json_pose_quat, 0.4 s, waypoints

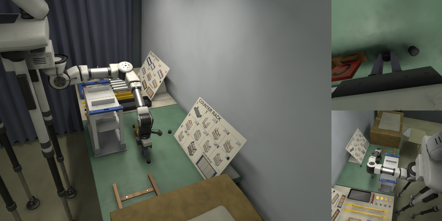R 612 -335 14, 0 0 -100, 2 -100 0, 20. Base. Camera 310 -1211 908, 36 76 -55, 92 -39 6
{"arm": {"position": [0.612, -0.335, 0.014], "rotation": [0.001, 1.000, 0.009, -0.001], "gripper": 0.020}, "base": [0.000, 0.000, 0.000]}

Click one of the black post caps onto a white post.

{"arm": {"position": [0.593, -0.337, 0.080], "gripper": 0.000}}
